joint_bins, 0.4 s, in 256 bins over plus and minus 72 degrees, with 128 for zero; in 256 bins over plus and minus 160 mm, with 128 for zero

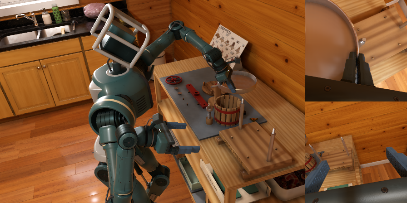R joints 14 44 50 142 -93 95 7, 353 -330 439, 87 39 -31, 41 -91 0, 110. L joints 121 48 -119 108 -95 59 49, 537 203 289, 49 -9 -87, -22 -98 -2, 5. Torso joints 419. Base. Camera 414 -1013 1047, -20 81 -55, 98 17 -10

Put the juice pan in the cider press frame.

128 128 128 128 128 128 128 255 130 105 134 129 129 133 155 1 129 128 128 128
